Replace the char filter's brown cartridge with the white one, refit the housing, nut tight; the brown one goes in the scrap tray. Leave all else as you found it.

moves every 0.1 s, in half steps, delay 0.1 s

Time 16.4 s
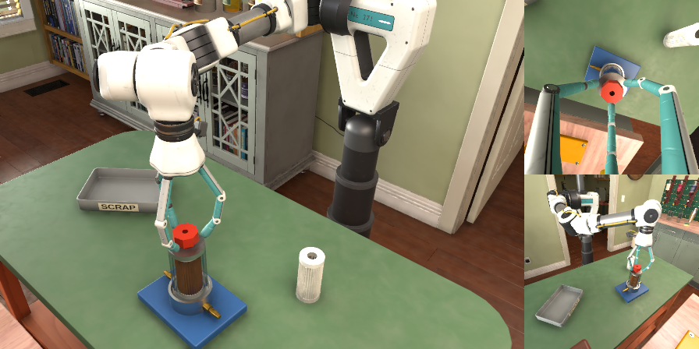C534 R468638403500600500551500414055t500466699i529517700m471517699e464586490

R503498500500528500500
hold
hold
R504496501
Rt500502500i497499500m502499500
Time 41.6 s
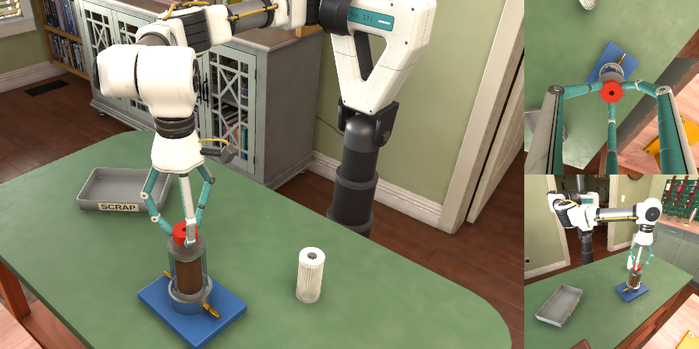C534 R468636403500600500449500414038t500475699i522513699m479513699e462576491

R503492503
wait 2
Rt500510497i488491496m511492496
R503492503500502500500t500503499i496497499m504497499
R503492503500508500500t500499500i501500500m499500500
R504492501500518500500t500499500i501501500m499501500
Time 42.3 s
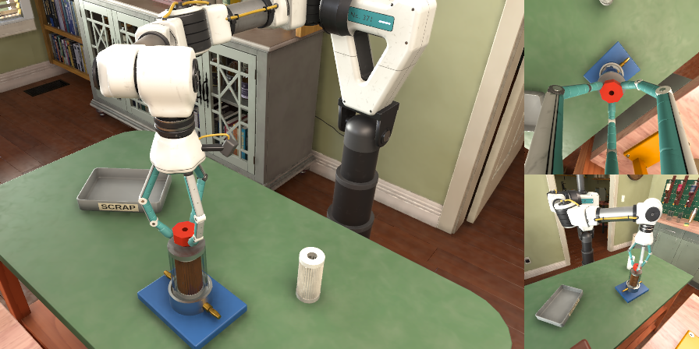C534 R468636403500600500458500409040t500474699i523514699m478513699e461576492

R504494501500544500500t500498500i501501500m498501500
R504496501500576500500t500498500i501501500m498501500
R504500501500606500500t500495500i504502500m494502500
R504502501500626500500t500495500i504502500m494502500
R503502500500638500500
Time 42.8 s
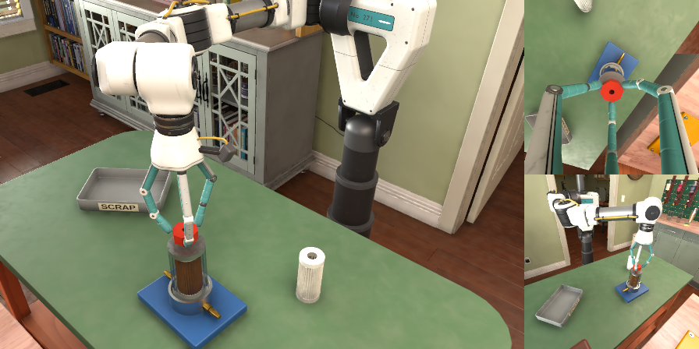C534 R468635403500600500427500432047t500470699i526515699m475515699e462576492

R503500500500642500500e505512494
R503498500500642500500
R504498501500642500500i501500500
R504500501500642500500
R504500501502644501500
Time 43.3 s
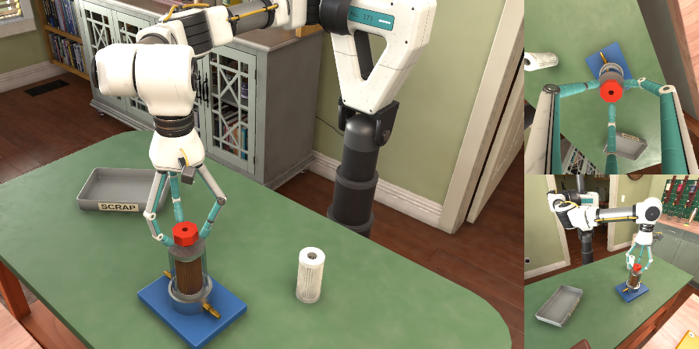C534 R468636403500600500407500536055t500467699i529517699m470517699e462578491

R504500501502644501500
R504498501502642501500
R503498500499642502500
R503498500499640502500e504512495
R503500500499632502500
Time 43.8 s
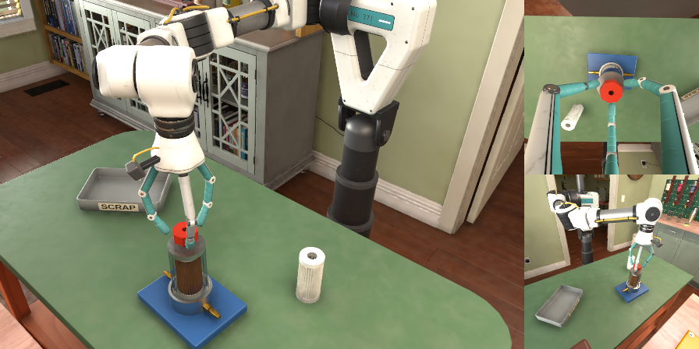C534 R468636403500600500484500599055t500467699i529517699m470517699e462579491

R504500501500614500500
R504498501500576500500
R504498501
hold
hold
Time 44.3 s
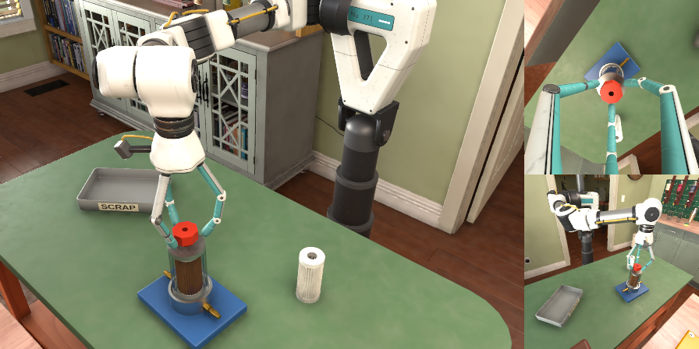C534 R468636403500600500546500589055t500467699i529517699m470517699e463580491

hold
Rt500504501i496498500m504497500
hold
Rt500504500i496498500m504497500
R504498501500498500500t500506500i496498500m504498500
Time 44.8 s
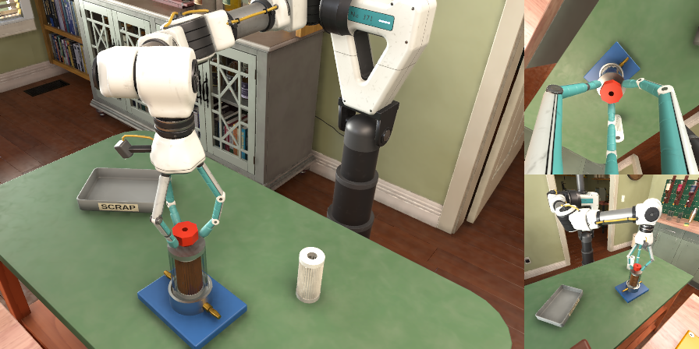C534 R468637403500600500545500589046t500471700i526515699m474514699e463580491

R504498501500496500500i496498500m504498500
R503498500500488500500t500505500i496498500m505498500
R503498500500458500500t500502499i498499499m502499499
R504498501500424500500t500507498i492495498m508496498
R504498501500392500500t500512496i486490495m515492495
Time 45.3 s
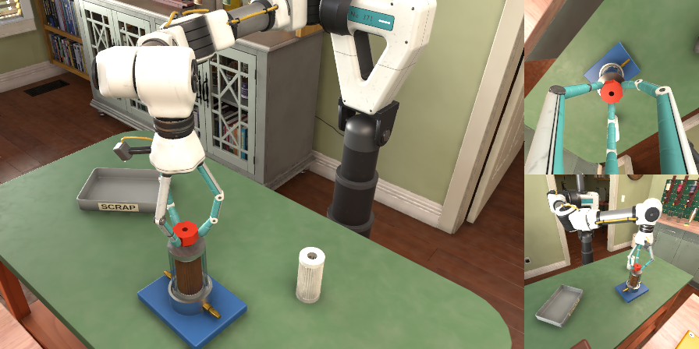C534 R468637403500600500527500596040t500474700i523514699m476513699e463580491

R504496501500372500500t500515495i483488494m519490494
R504496501500362500500t500515496
R504496501500358500500m517490495
R503496503500358500500
R503496503500358500500
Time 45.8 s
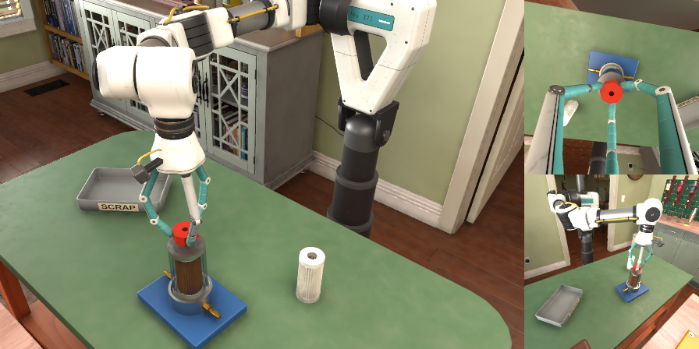C534 R469637403500600500435500576038t500475699i522513699m478513699e462578491

R503496503500358500500e500498500
R503496503500358500500
R503496503500356500500
R503496503500356500500
R503494503500356500500
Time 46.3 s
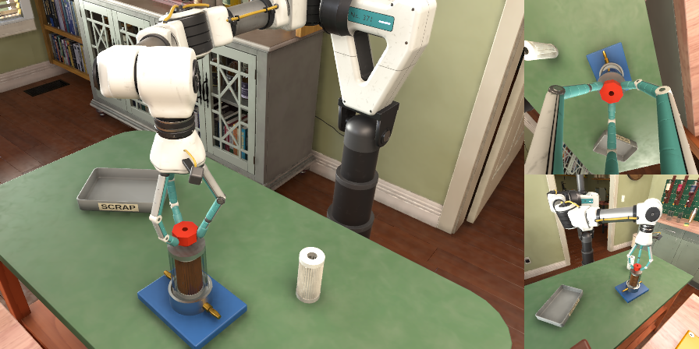C534 R469637403500600500402500482038t500475699i522513699m478513699e462577491

R503494503500360500500
R502492501500368500500i483488494m515489494
R502490501500384500500
R502490501500422500500
R503492503500460500500
